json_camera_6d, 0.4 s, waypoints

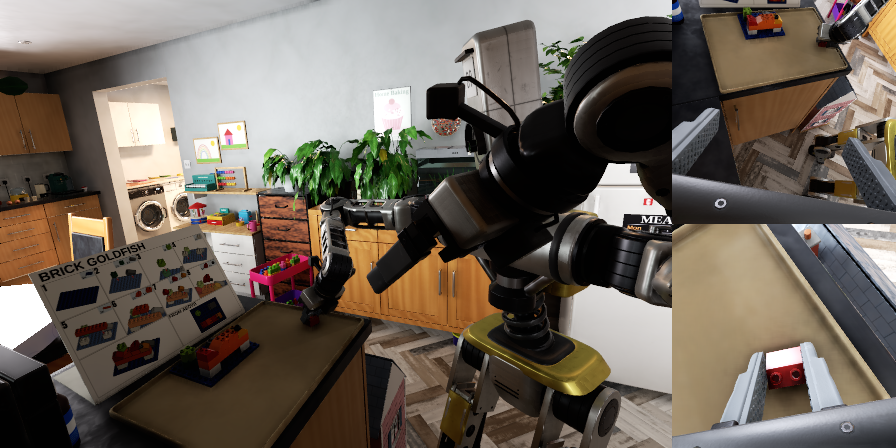R -69 248 963, -35 71 62, 72 -22 66, 30. L 90 36 358, -35 52 78, 82 -23 52, 110. Base. Camera 1413, -7 -97 -25
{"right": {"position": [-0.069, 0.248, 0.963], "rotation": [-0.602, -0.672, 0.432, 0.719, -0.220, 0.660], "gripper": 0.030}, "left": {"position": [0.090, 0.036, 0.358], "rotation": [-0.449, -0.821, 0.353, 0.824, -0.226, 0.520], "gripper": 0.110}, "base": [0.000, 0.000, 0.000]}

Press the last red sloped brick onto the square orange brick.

{"right": {"position": [-0.089, 0.205, 0.938], "rotation": [-0.696, -0.642, 0.322, 0.584, -0.245, 0.774], "gripper": 0.000}, "left": {"position": [0.090, 0.036, 0.358], "rotation": [-0.448, -0.821, 0.353, 0.824, -0.226, 0.520], "gripper": 0.110}, "base": [0.000, 0.000, 0.000]}
